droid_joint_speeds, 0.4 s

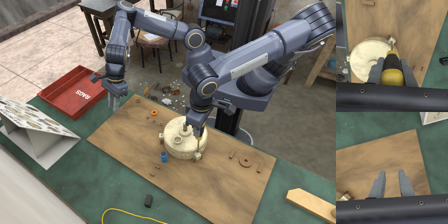R joints 48 51 75 91 98 -75 48, 570 -289 1046, 34 -6 -94, -17 -99 0, 24. L joints -7 39 21 79 148 -75 129, 516 81 1080, 0 0 -100, 100 4 0, 29. Torso joints 577. Base. Camera 917 270 1673, -52 -41 -75, -56 83 -7

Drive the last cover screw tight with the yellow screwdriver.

[0.00, 0.00, 0.00, 0.00, 0.00, 0.00, 0.00, 0.78, 0.01, 0.01, -0.01, 0.03, -0.01, 0.04, 0.01, 1.00, 0.000, 0.000, 0.000, 0.000]
